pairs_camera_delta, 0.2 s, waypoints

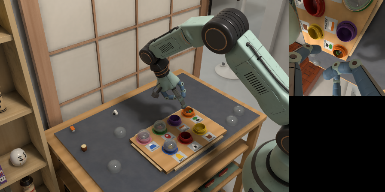R 139 25 1249, 44 75 49, -36 -35 86, 56, tips 0 -45 145, -16 -9 110, -39 22 147. Base. Camera 861, 0 -81 -58

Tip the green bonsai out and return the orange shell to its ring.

position x=+8 y=-5 z=+8 rotation rx=-0.6 ry=+8.7 rz=+2.5 grip=+1 thumb thumb_x=+0 thumb_y=+0 thumb_z=+0 index index_x=+0 index_y=+0 index_z=+0 middle middle_x=+0 middle_y=+0 middle_z=+0
